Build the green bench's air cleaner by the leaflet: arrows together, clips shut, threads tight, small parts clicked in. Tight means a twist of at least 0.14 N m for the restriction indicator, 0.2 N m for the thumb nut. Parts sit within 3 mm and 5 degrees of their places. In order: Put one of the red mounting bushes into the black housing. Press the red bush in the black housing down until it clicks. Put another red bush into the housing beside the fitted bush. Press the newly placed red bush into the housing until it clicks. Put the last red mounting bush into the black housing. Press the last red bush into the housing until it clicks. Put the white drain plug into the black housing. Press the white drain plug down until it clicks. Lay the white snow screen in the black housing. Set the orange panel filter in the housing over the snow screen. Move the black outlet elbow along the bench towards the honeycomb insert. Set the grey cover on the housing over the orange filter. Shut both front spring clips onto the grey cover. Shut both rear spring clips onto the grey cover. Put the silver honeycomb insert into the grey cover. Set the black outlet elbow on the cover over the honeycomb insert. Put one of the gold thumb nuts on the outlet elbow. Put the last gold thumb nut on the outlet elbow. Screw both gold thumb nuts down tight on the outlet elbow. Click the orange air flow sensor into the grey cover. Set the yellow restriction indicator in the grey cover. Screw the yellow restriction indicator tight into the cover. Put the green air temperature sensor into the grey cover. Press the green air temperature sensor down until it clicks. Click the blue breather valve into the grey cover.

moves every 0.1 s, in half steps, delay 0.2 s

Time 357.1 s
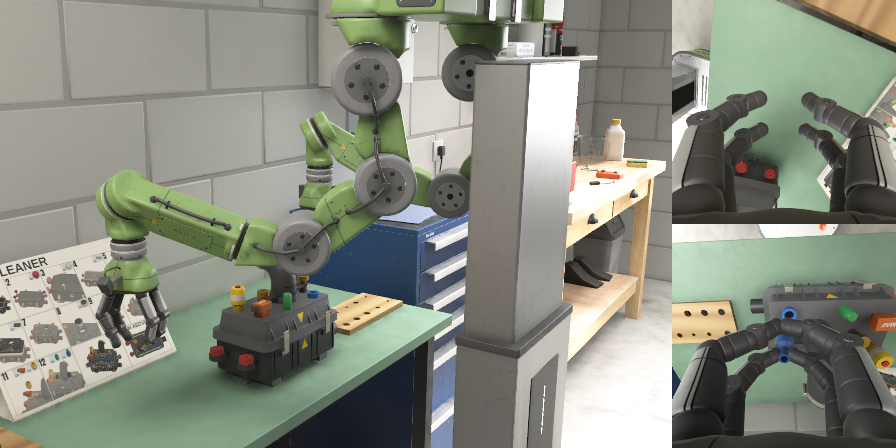C513 R488605658500600501443501418000t518493640i518503639m482510645r482490645e558571643 L409622564500600500404500529032t518524646i518476647m482476647r482524647e484577561

Rt500490504i500513506m500497499r500503499
Ri500512506m500497499
Rt500512495i500485492m500474486r500526486
Rt500532481i500460468m500455465r500545465
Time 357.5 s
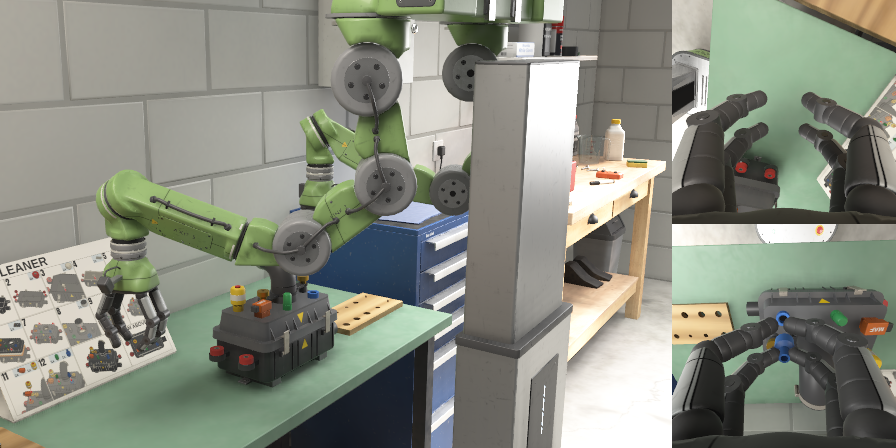C513 R488604656500600500444500417009t518485643i518511643m482512646r482488646e559570643 L408622564500600500404500529032t518524646i518476647m482476647r482524647e484577561

Rt500538472i500453454m500448449r500552449
R504500501t500528479i500464466m500450453r500550453
Rt500522484i500470475m500455463r500545463
Rt500516489i500476483m500461472r500540472
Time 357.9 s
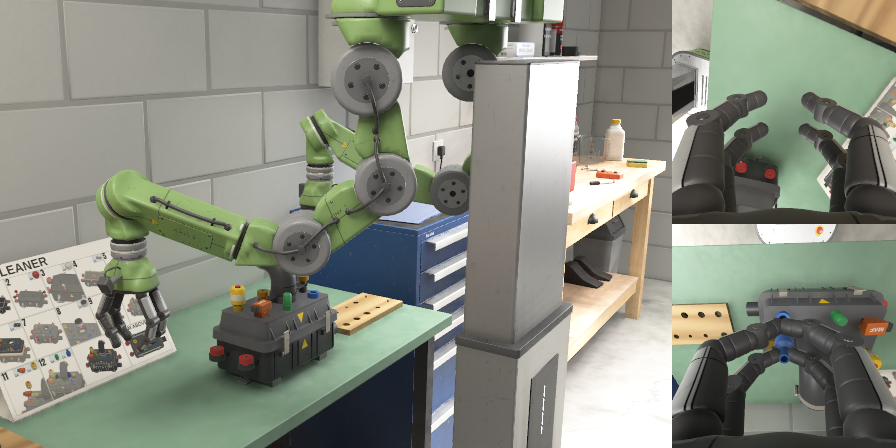C513 R488604656500600500444500417000t518494640i518503639m482510645r482490645e559570643 L409622564500600500404500529032t518524646i518476647m482476647r482524647e484577561

Rt500510494i500483490m500467480r500533480
Rt500504497i500491495m500475486r500525486
Rt500498501i500500501m500484493r500517493
Rt500492503i500509505m500493497r500507497
Rt500491504i500513506m500497499r500503499
R503502500t500499501i500502501m500489495r500512495 L503502500
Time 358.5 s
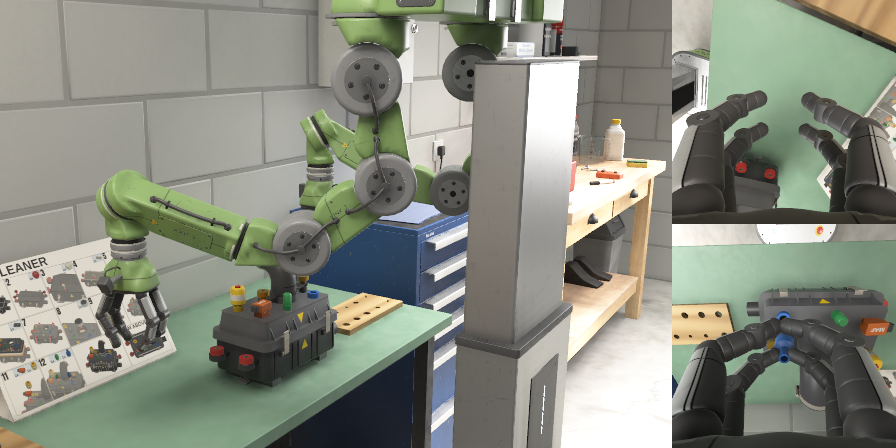C513 R488604657500600500444500417000t518491641i518504640m482511646r482489646e559570643 L408622564500600500404500529032t518524646i518476647m482476647r482524647e484577561

R503512500t500521490i500473483m500465479r500535478e500508500 L503510500e500512500
R503520500t500536475i500454459m500450456r500550455e500518500 L503520500e500522500
R503520500t500532475i500460460m500448449r500552449e500520500 L503520500e500522500
Rt500526481i500466470m500452458r500549457e499514501
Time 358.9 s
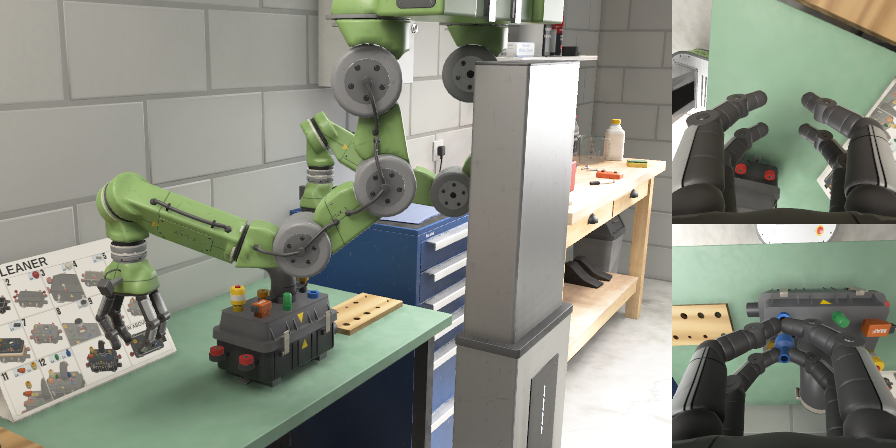C513 R488606657500600500444500417000t518493641i518503640m482510645r482489646e559571643 L409624564500600500404500529032t518524646i518476647m482476647r482524647e484578561

Rt500520486i500473479m500457467r500544466
Rt500514491i500479486m500463475r500537475
Rt500508494i500487492m500470482r500530482
Rt500502498i500495498m500479489r500522489
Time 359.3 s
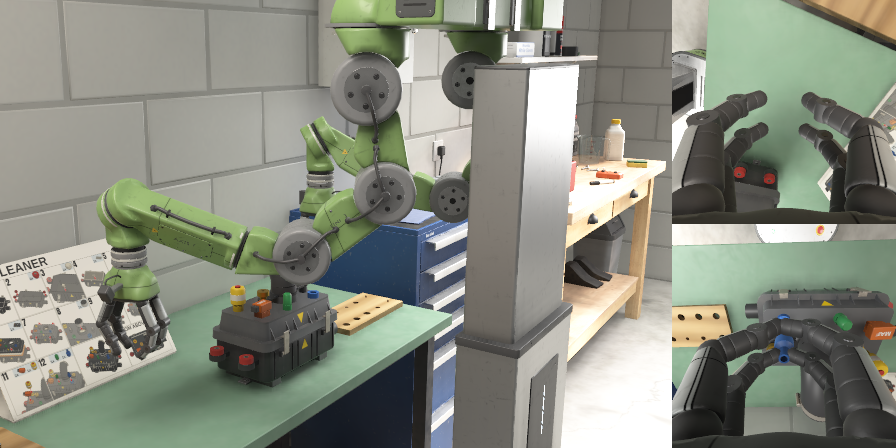C513 R488608657500600500444500417000t518493640i518503639m482510645r482490645e559574643 L409626564500600500404500529032t518524646i518476647m482476647r482524647e484581561

Rt500496502i500504503m500488495r500513495
Rt500491504i500513506m500497499r500503499
Rt500491504i500513506m500497499
Rt500506498i500493497m500481491r500519491
Rt500527485i500465475m500460472r500541471
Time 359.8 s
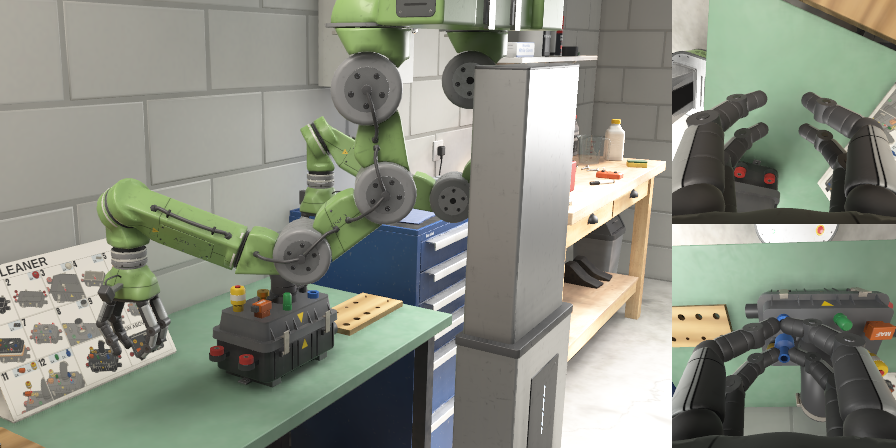C513 R488608657500600500444500417003t518488642i518507642m482511646r482489646e559574643 L409626564500600500404500529032t518524646i518476647m482476647r482524647e484581561

Rt500539471i500452453m500448449r500553449
Rt500530476i500462462m500449450r500551450
Rt500524482i500468473m500453460r500547460
Rt500518488i500475482m500459470r500542469
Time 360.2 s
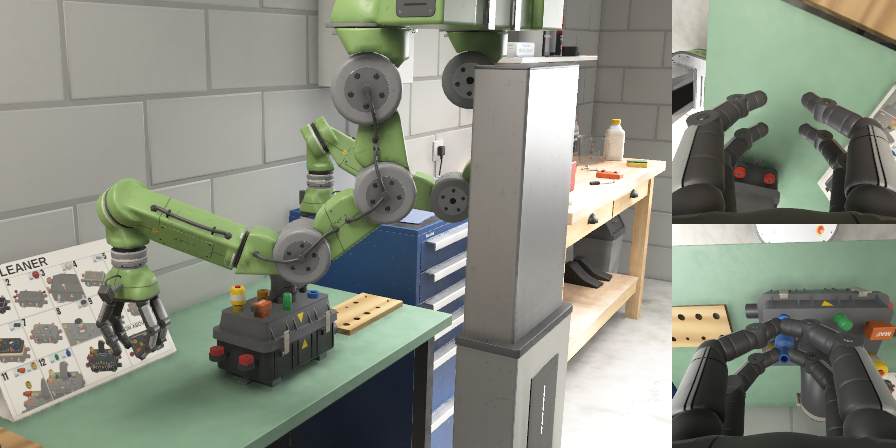C513 R488608657500600500444500417000t518494640i518503639m482510645r482490645e559574643 L409626564500600500404500529032t518524646i518476647m482476647r482524647e484581561

Rt500512492i500482488m500465477r500535477
Rt500506496i500489494m500473484r500528484
R503504500t500500499i500498500m500481491r500519491
R501524501t500494502i500507504m500490496r500510496
R501542501t500490504i500513506m500497499r500503499e504522499
R501546501t500492504m500497499e507516499
R501538501500502500500t500514494i500482489m500472484r500529484e507510499
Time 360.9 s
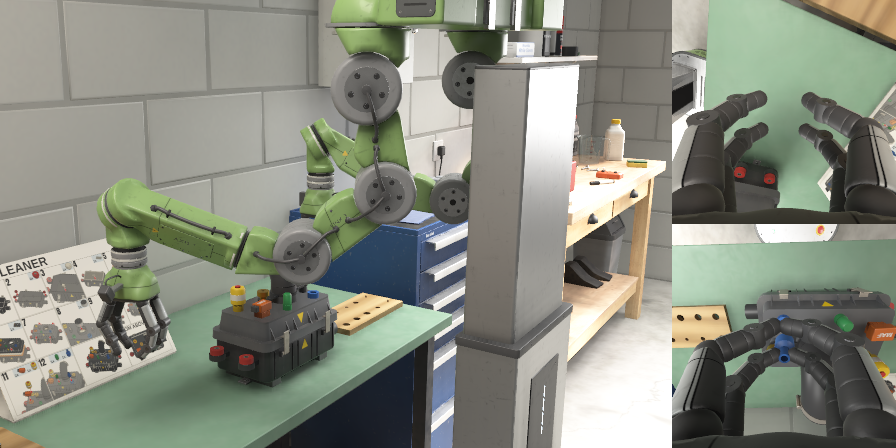C513 R488610657500600500444500417000t518490640i518504640m482511646r482489646e559575643 L409626564500600500404500529032t518524646i518476647m482476647r482524647e484581561

R501520501t500533479i500458466m500454463r500546463
R503506500t500537472i500454455m500448449r500552449
Rt500528480i500465469m500450455r500550455
Rt500522485i500471478m500455464r500545464
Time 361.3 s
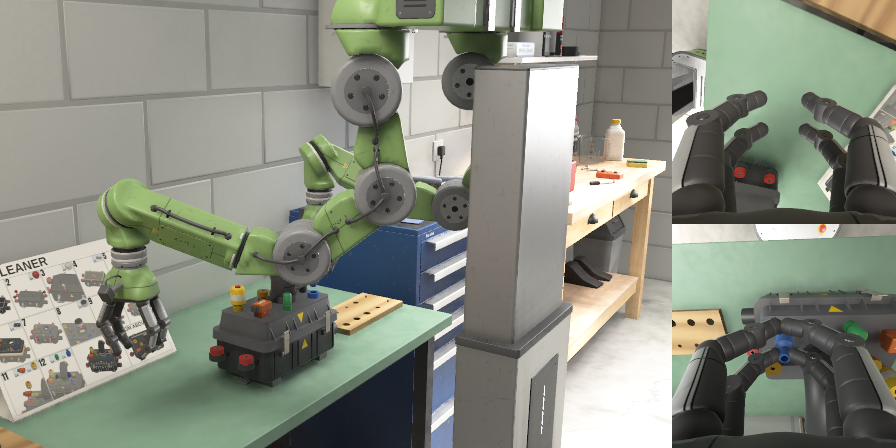C513 R488618657500600500443500418000t518493640i518503639m482510645r482490645e560578642 L409626564500600500404500529032t518524646i518476647m482476647r482524647e484581561

Rt500516490i500478485m500461473r500539472
Rt500510494i500485492m500468481r500532480
Rt500504498i500493497m500476488r500525487
Rt500498501i500501502m500485493r500516493
Rt500492504i500510506m500494498r500506498
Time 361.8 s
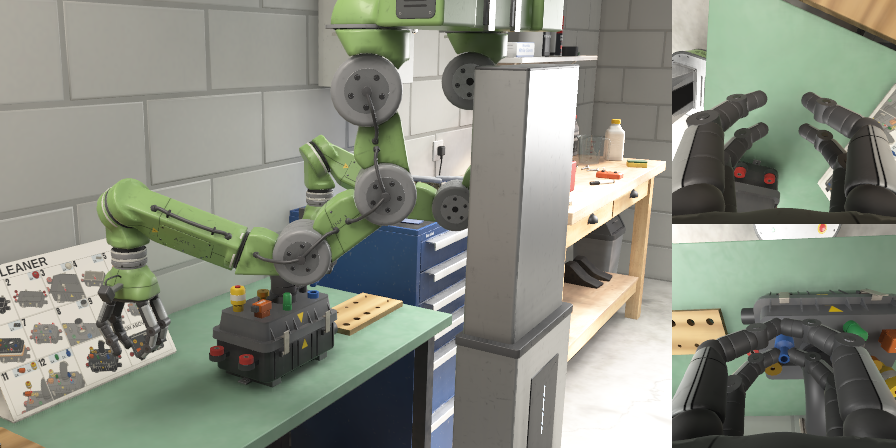C513 R488618657500600500443500418000t518493640i518503639m482510645r482490645e560578642 L409626564500600500404500529032t518524646i518476647m482476647r482524647e484581561

Rt500491504i500513506m500497499r500503499
Rt500500501i500502501m500488495r500511495
Rt500521489i500472482m500465478r500535478
Rt500536474i500454459m500450455r500550455
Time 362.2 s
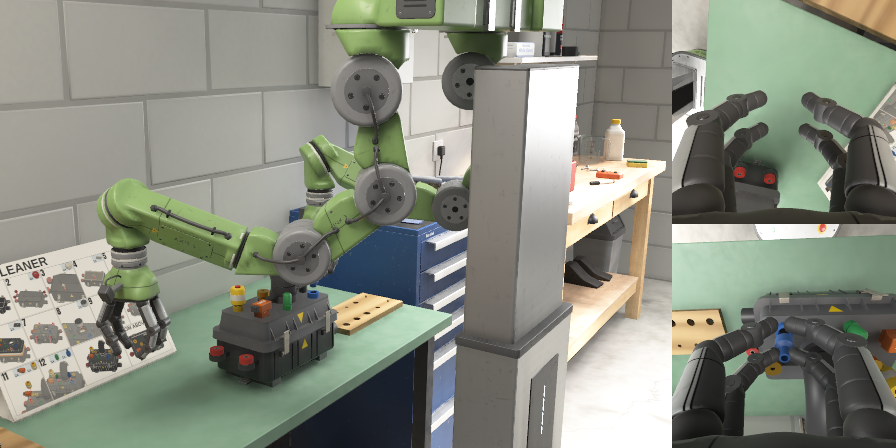C513 R488618657500600500443500418009t518486644i518511644m482512646r482489646e560578642 L409626564500600500404500529032t518524646i518476647m482476647r482524647e484581561

Rt500532475i500460460m500448449r500552449
Rt500526480i500466470m500452457r500548457
Rt500520486i500473479m500457467r500543466
Rt500514491i500479486m500463475r500537475
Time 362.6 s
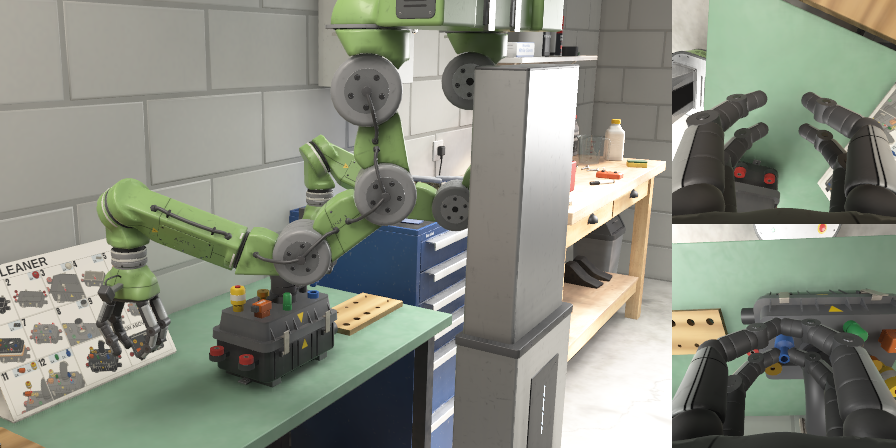C513 R488618657500600500443500418000t518494640i518503639m482510645r482490645e560578642 L409626564500600500404500529032t518524646i518476647m482476647r482524647e484581561

Rt500508494i500487492m500470482r500530482
Rt500502498i500495498m500478489r500522489
Rt500496502i500504503m500487495r500513495
Rt500491504i500513507m500497499r500503499
Rt500491504i500513506m500497499
Rt500508497i500491495m500479489r500522489
Rt500529483i500463472m500458469r500543469
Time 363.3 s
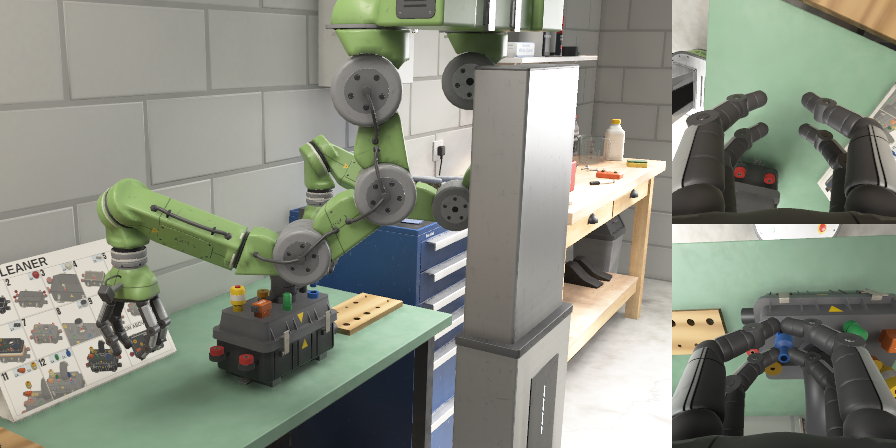C513 R488618657500600500443500418003t518488642i518507642m482511646r482488646e560578642 L409626564500600500404500529032t518524646i518476647m482476647r482524647e484581561

Rt500539471i500452453m500448449r500553449
Rt500529477i500463464m500449451r500551451
Rt500523483i500469474m500454461r500546461
Rt500517488i500475482m500459470r500541469
